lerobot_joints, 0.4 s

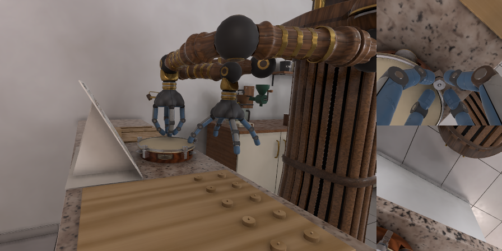R joints 37 88 -100 145 78 -87 33, 386 -77 910, 3 0 -100, 26 97 0, 195, tips 0 -137 159, 138 0 162, 0 138 162, -138 0 162. L joints -4 90 -94 86 90 -86 173, 563 -246 941, -1 0 -100, -14 -99 0, 27, tips 0 24 179, 23 0 179, 0 -23 179, -23 0 179. Torso joints 278. Base. Camera 864 655 1121, -39 -91 -16, -92 39 3
{"right_j1.pos": 37.1, "right_j2.pos": 87.7, "right_j3.pos": -100.3, "right_j4.pos": 144.6, "right_j5.pos": 78.4, "right_j6.pos": -86.9, "right_j7.pos": 33.2, "right_grip.pos": 100, "right_thumb_x.pos": 0.0, "right_thumb_y.pos": -137.1, "right_thumb_z.pos": 158.9, "right_index_x.pos": 138.2, "right_index_y.pos": -0.1, "right_index_z.pos": 161.9, "right_middle_x.pos": 0.1, "right_middle_y.pos": 137.8, "right_middle_z.pos": 161.8, "right_ring_x.pos": -137.9, "right_ring_y.pos": 0.0, "right_ring_z.pos": 161.6, "left_j1.pos": -4.1, "left_j2.pos": 89.9, "left_j3.pos": -93.6, "left_j4.pos": 86.4, "left_j5.pos": 90.3, "left_j6.pos": -86.3, "left_j7.pos": 172.6, "left_grip.pos": 14, "left_thumb_x.pos": 0.0, "left_thumb_y.pos": 23.5, "left_thumb_z.pos": 179.4, "left_index_x.pos": 22.8, "left_index_y.pos": 0.1, "left_index_z.pos": 178.7, "left_middle_x.pos": -0.1, "left_middle_y.pos": -23.2, "left_middle_z.pos": 179.0, "left_ring_x.pos": -23.0, "left_ring_y.pos": 0.1, "left_ring_z.pos": 179.1, "t1.pos": 278.5, "forward.pos": 0.0, "left.pos": 0.0, "turn_left.pos": 0.0}

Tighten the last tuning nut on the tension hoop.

{"right_j1.pos": 37.8, "right_j2.pos": 87.2, "right_j3.pos": -100.3, "right_j4.pos": 143.6, "right_j5.pos": 79.9, "right_j6.pos": -86.2, "right_j7.pos": 31.4, "right_grip.pos": 100, "right_thumb_x.pos": 0.0, "right_thumb_y.pos": -137.7, "right_thumb_z.pos": 158.8, "right_index_x.pos": 138.5, "right_index_y.pos": -0.1, "right_index_z.pos": 161.7, "right_middle_x.pos": 0.1, "right_middle_y.pos": 137.5, "right_middle_z.pos": 162.3, "right_ring_x.pos": -131.9, "right_ring_y.pos": 0.0, "right_ring_z.pos": 165.6, "left_j1.pos": -4.2, "left_j2.pos": 89.9, "left_j3.pos": -93.6, "left_j4.pos": 86.4, "left_j5.pos": 90.4, "left_j6.pos": -86.4, "left_j7.pos": 172.4, "left_grip.pos": 9, "left_thumb_x.pos": 0.0, "left_thumb_y.pos": 17.5, "left_thumb_z.pos": 179.4, "left_index_x.pos": 17.8, "left_index_y.pos": 0.1, "left_index_z.pos": 178.7, "left_middle_x.pos": -0.1, "left_middle_y.pos": -18.1, "left_middle_z.pos": 179.0, "left_ring_x.pos": -17.0, "left_ring_y.pos": 0.1, "left_ring_z.pos": 179.1, "t1.pos": 278.3, "forward.pos": 0.1, "left.pos": 0.0, "turn_left.pos": 0.0}
